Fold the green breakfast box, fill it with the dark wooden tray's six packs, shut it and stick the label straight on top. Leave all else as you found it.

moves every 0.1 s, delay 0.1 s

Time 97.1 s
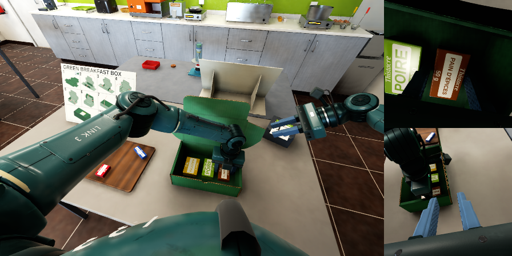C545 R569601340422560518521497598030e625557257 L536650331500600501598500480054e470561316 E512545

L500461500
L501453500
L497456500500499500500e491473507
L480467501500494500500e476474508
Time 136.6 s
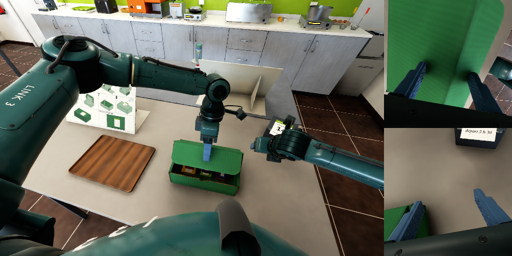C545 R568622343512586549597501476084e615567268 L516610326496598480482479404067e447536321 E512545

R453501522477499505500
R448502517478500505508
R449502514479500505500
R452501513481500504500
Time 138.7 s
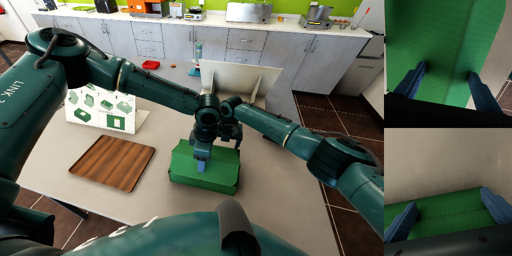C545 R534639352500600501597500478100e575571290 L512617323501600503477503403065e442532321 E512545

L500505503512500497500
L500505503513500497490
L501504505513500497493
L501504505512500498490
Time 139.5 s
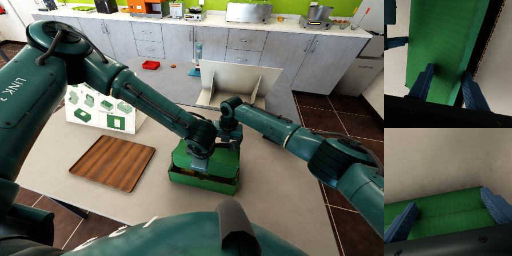C545 R534639353500600501597500477100e575571290 L512620326509592539479540411044e445531321 E512545

L499513498511500498500
L499513496509500498507
L498513495505500499500
L499512495503500499500
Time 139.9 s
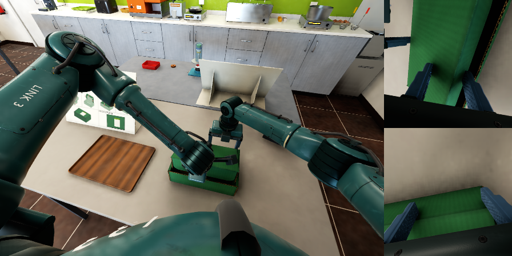C545 R534639352500600501597500477100e575571290 L512625324512585552480553417052e449537321 E512545

R499500499 L499509496
hold
hold
hold
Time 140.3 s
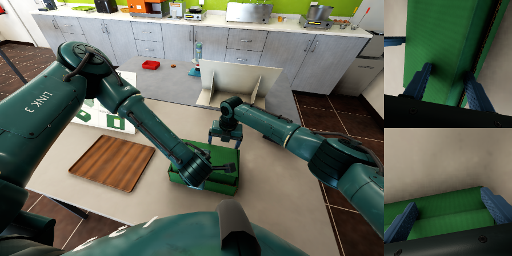C545 R534639352500600501597500477100e575571290 L512628323513584553481555419052e449539321 E512545

L499501498492500503503
L499500497485500504507
L499498497483500504500
L500498497483500504500e495489499
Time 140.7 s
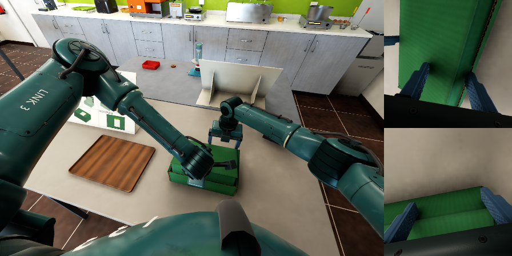C545 R533639352500600501597500477100e575571290 L511628322509591541479542412059e447536321 E512545

L500499497483500504500
L500500496483500503500
L500501497483500503500
L500503497483500504503
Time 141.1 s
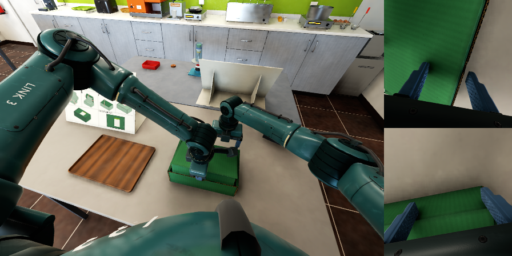C545 R533639352500600501597500478100e575571290 L511627320504599516477517404060e445534321 E512545

L499506498483500504500
L499510498484500504500
L499515498488500503500
L499517498493500502500
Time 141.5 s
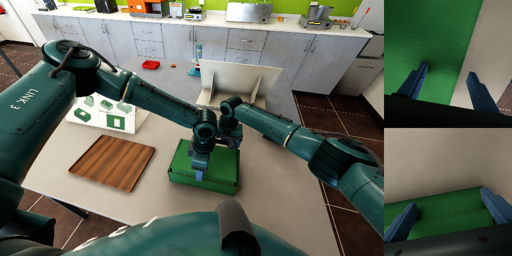C545 R533639352500600501597500478100e575571290 L511629319498600492477492403063e445540321 E512545

L499512499497500501500
hold
hold
R505476500501498498500 L497490502499496501497
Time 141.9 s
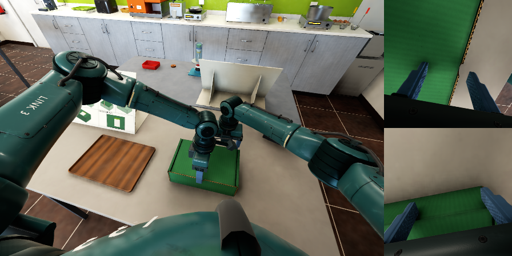C545 R534639352500600501597500478100e575571290 L511632319497599488477488403063e446542322 E512545

R515454500503495495490 L495476506500491501494e491482499
R536461499507489489500 L492476511501484501500e490482499
R556481499511482482486 L489485514501478501496e488489499
R564492501513479478500 L488492518502476501500e485492498
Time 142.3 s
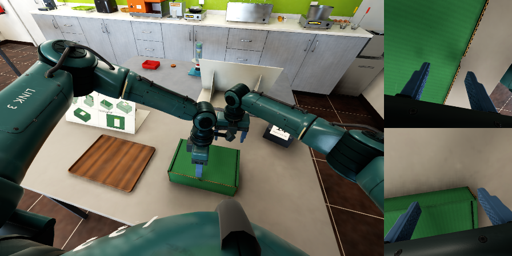C545 R545625352512599510599489489085e589564288 L508625323498599489495489401053e441536321 E512545

R561493503514478478491 L488495518502476501496e487494498
R556493504514478478500 L487495517502476502500e488495498
R551492506514478478491 L488495517502476502496e489494498
R546495505514478477500 L488496518502475501500e490495498
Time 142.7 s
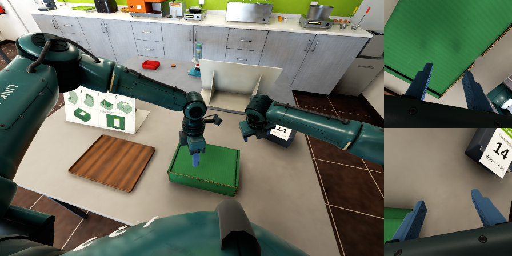C545 R571622354535585539589457515068e606559279 L503622330500600492532492405045e436534320 E512545

R541496505514479477490 L488496518502475501496e491495498
R535499504514479478500 L487496517502476501500e491496498
R529501503514478478491 L487496517502477501496e492496498
R523505500514478478500 L487496518502476501500e493496498
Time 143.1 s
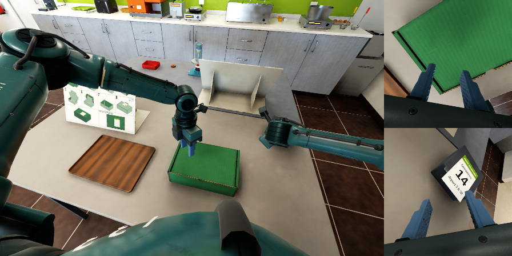C545 R587621356542560568561426528049e616558270 L497620338501600495564495423037e431532319 E512545

R518507497514478478491 L487496518502476501496
R512510494514478478500 L487496518502476502500
R508511492514479479500e507511485 L487496518502476502496
R503507494509487487500 L487496517502476501500
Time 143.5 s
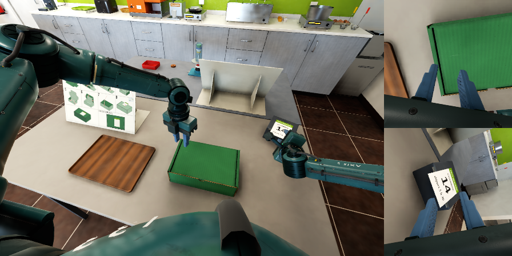C545 R594624354531531590525406524036e621562262 L492618346501600498588499452029e429530318 E512545

R500502498 L488496516502477501500
L492498510502486501500
R500500501500500500500
L501500500500500500500
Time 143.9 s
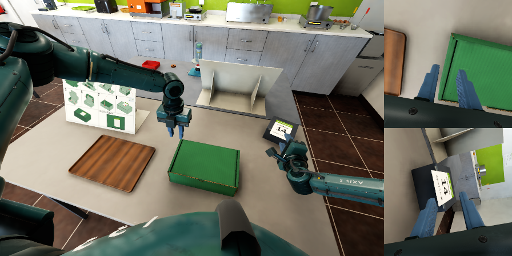C545 R595625353526524594516403520036e621563261 L488617351500600501597501477029e427530318 E512545

hold
L500500500
hold
R500499500
hold
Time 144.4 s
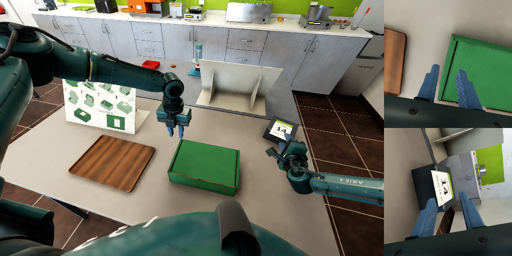C545 R595625353526524594516403520036e621563261 L488617351500600501597501476029e427530318 E512545

hold
hold
R502508507500500500493
R504516515
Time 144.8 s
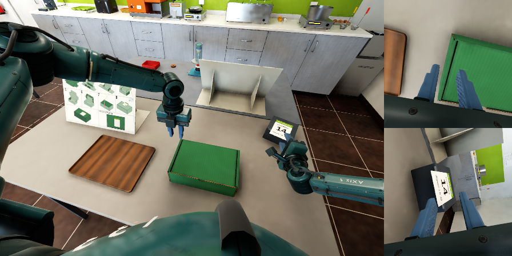C545 R595626354526524594516403520031e620564262 L488617351500600501597501476029e427530318 E512545

R505519519500500500492
R505516520
R506512521500500500497
R506509521
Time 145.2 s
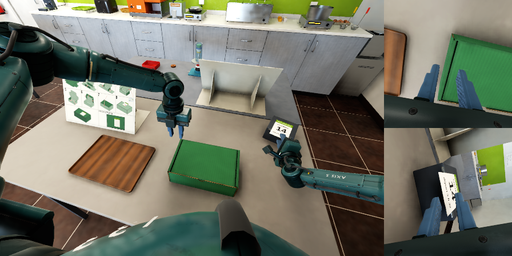C545 R597634363526523594516403520020e615569267 L488617351500600501597501476029e427530318 E512545

R504505514
hold
hold
R500500499500500500493
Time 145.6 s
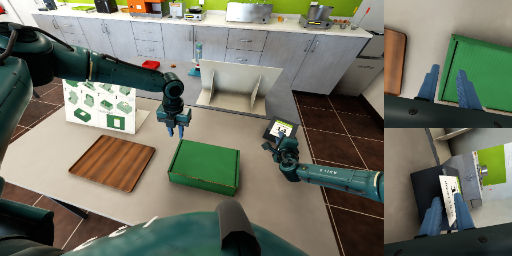C545 R598635367526524594516403520020e613570268 L488617351500600501597501476029e427530318 E512545

hold
R500500500500500500495
hold
R500500500500500500497
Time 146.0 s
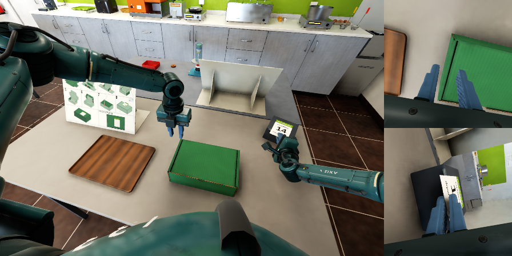C545 R598635367526523594516403520006e613570268 L488617351500600501597501476029e427530318 E512545

hold
hold
hold
R499495497498499500497e505491500
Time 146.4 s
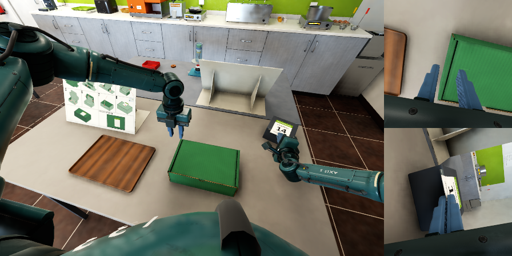C545 R598634367526522594515403519001e613570269 L488617351500600501597500476029e428530318 E512545

R498485494e510485497
R497479492499500500500e512484494
R496475491500500500500e511485494
R489470489500499500500e513483491
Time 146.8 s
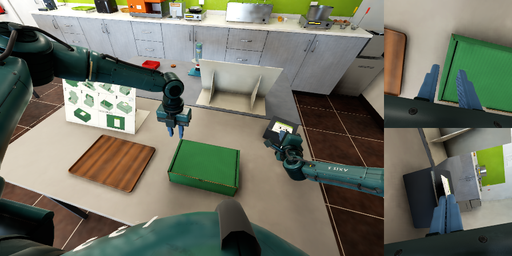C545 R597626364525524594515403520000e617563267 L488617351500600501597501476029e427530318 E512545

R480466486500497500500e512481492
R464477481501495500500
R452492478501494499500
R447501478501493499500
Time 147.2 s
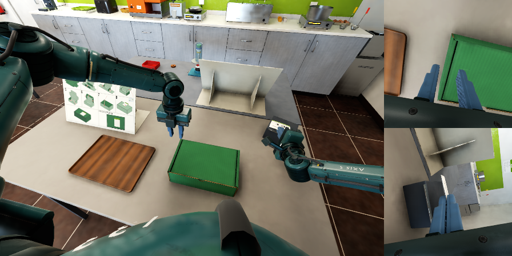C545 R583616356520523595514403521000e620560265 L488617351500600501597500476029e427530318 E512545

R446502478501492500500e489510510
R446503478501492500500e485510514
R445503477501493499500e483514514
R445503477501493499500e481516514
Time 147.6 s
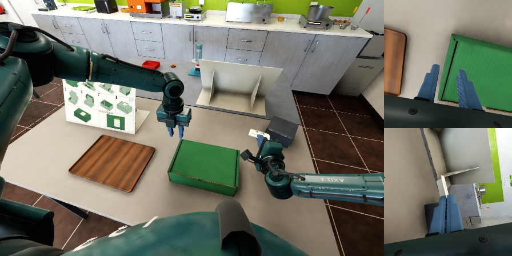C545 R559617345509522597511403521000e614565270 L488617351500600501597501476029e427530318 E512545

R447502478501492500500e479515514
R446502477501492500500e476516515
R446503477501493499500e472518515
R447503477501493499500e470518514
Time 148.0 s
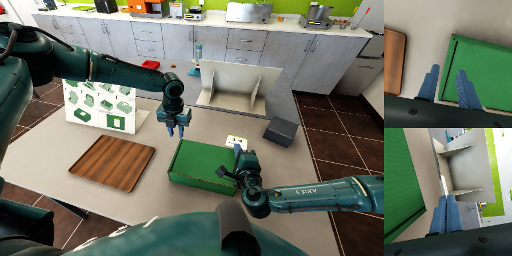C545 R536618335498520598508402521000e604572276 L488617351500600501597501476029e427530318 E512545

R447504476501493500500e468519512
R456514476501494500500e470522507
R467523477501495499500e474523501 L501500500
R482522483 L506500498
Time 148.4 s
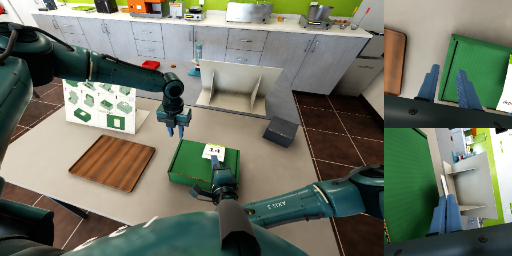C545 R517623325490519598505402520000e591581279 L488617351500600501597501476029e428530318 E512545

R495516490 L512500497
R501515493500499500500 L515500496e514498503
R501514494 L516500496
R501508496 L515500497
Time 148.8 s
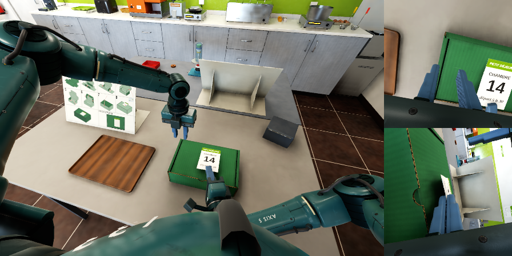C545 R516630321489519598505402519000e588586277 L494617349500600501597501476029e432530319 E512545

L513500497
L508500498
L503500499
hold
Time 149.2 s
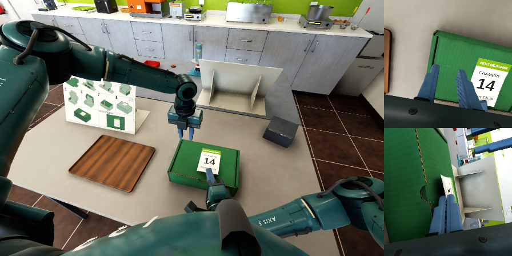C545 R516631321489519598505402520000e589586277 L497617349500600501597501476029e435530320 E512545

hold
R502500499500501500500 L515505496500501500500
R503500499500502500500 L530511493
R503500499 L535513491e531507503
L535512491
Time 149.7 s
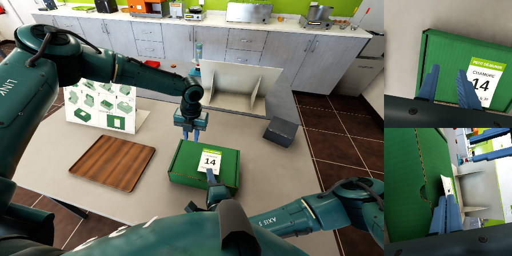C545 R517630320490519598505402519000e589586276 L506620346500600501597501475029e444533321 E512545

L535513491
L533514492
L526520494
L518526496
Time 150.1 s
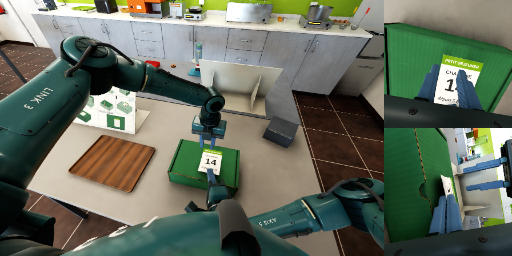C545 R517631320490519598505402519000e589586276 L520626343500600501597501475029e457539321 E512545

L509523498
R500500500500500500510 L503515500e508508499
R499499500500500500508 L500509500
R499499499500500500511
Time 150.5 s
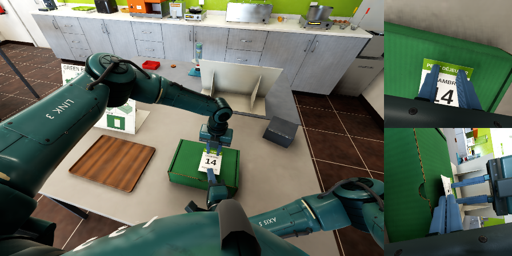C545 R517631321490518598505402519007e589586277 L524633342500600501597500476028e461543321 E512545

R500498499
R501497499
R502497487
R500497474e506513487
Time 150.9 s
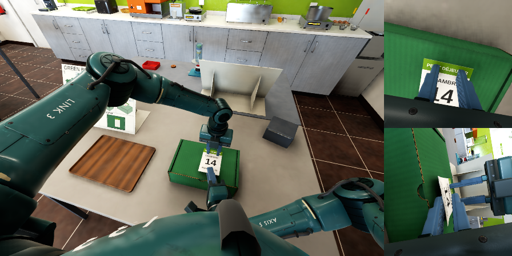C545 R517629319490518598505402519014e590587276 L524633342500600502597500476028e461543321 E512545

R493503471500499500500e501522481
R487510477500499500500e495525480
R489521490e492520485
R496527501500499500500e492512492 L499508498
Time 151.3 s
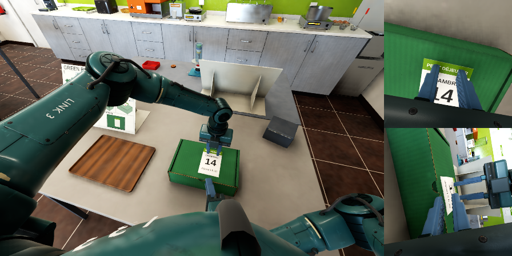C545 R513631308489519598505402520014e588596268 L524633342500600502597500476028e461543321 E512545

R500519504 L498508491
L496508483
L494508476
L493508475
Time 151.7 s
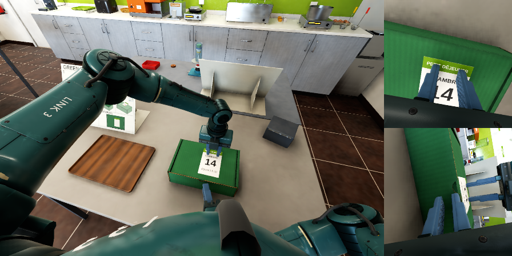C545 R513638309489518598505402519014e587597267 L523633339500600503597500476029e459540321 E512545

L493508474e498495500
L493508474e498495500
L492507473
L492507476
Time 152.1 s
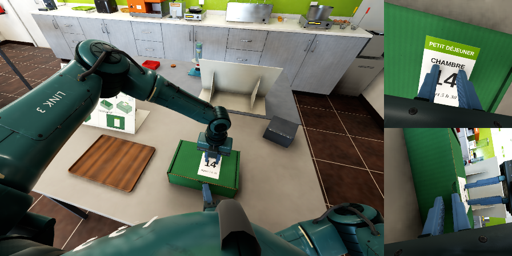C545 R513638308489519598505402519014e587597267 L521633330500600503597500476029e458537321 E512545

L493507476
L494506477
L495506483
hold
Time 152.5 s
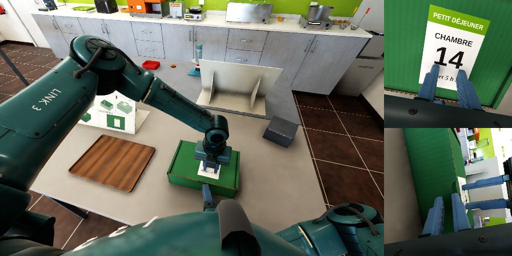C545 R513638308489519598505402519013e587597267 L519634322500600503597500476029e457536321 E512545

hold
hold
R506488495500500500507 L494485497
R513477488500500500517 L489466498498500501509e482476499
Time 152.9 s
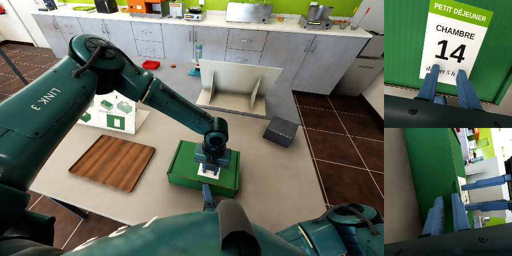C545 R513637308489519598505402519014e588596267 L519633321500600502597501476029e455534321 E512545

R520475486e527492489 L477461505499500500500e470471498
R525477489500500500513e532492484 L464469508499500500511e459476496
R528478491e532487487 L456475510e454481494
R528477492500500500511e529482491 L455479511499500500508e453484491
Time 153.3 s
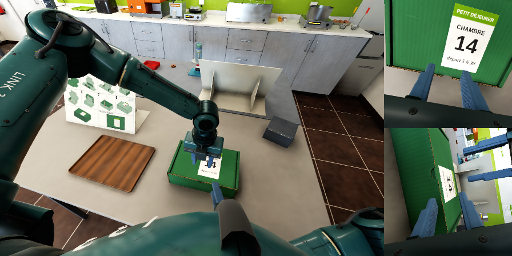C545 R523626303489519597505402520040e601592262 L507618323500600501597500476045e439523319 E512545

R525480493 L455480511e451488488
R515489496 L459481509e453501488
R505496499 L475488506e469505492
L491497503
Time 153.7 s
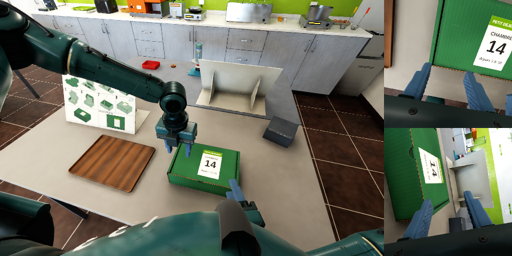C545 R531620301488519597505402520050e609587260 L488610328500600501597500476053e421522314 E512545

hold
hold
hold
hold
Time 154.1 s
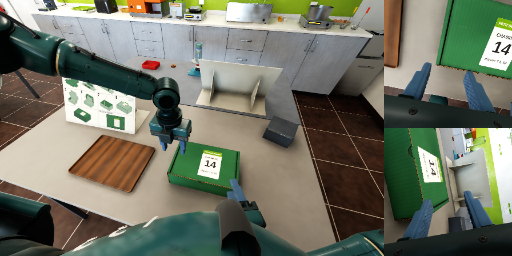C545 R531619301489519598505402520050e608587260 L488609328500600501597500475053e420522314 E512545

R500501499
hold
hold
hold
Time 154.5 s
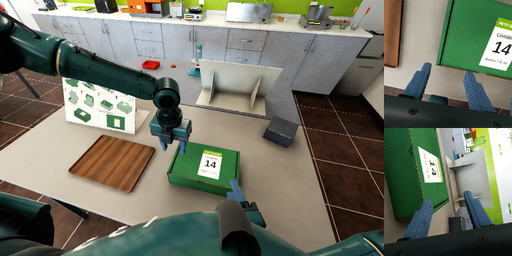C545 R531620300489519598505402520050e608587260 L488610328500600501597501476053e421522314 E512545

R514487499500500500505
R529474499500500500510
R536469498e538470471
R533471498e535471467
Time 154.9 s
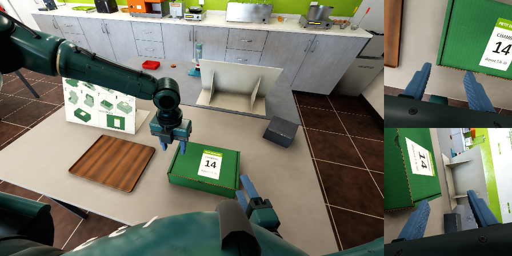C545 R541611300489519597505402520060e619578253 L488610328500600501597501476053e421522314 E512545

R520482499
R506493500
hold
hold
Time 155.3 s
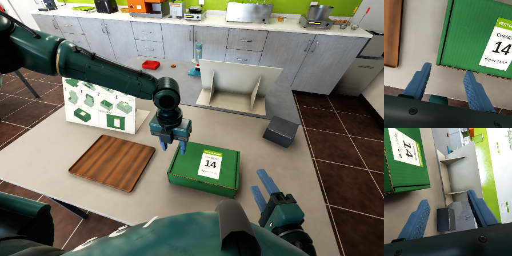C545 R546606299488519597505402520060e625573247 L488609328500600501597501476053e421522314 E512545

hold
hold
hold
hold
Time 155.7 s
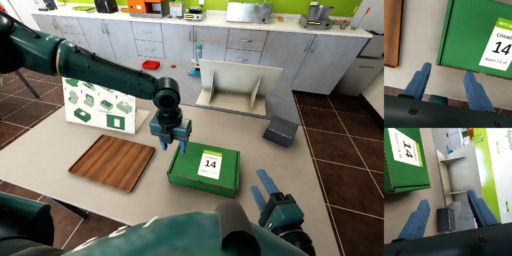C545 R546606300489519598505402520060e625573248 L488609328500600501597501476053e421522314 E512545

hold
hold
hold
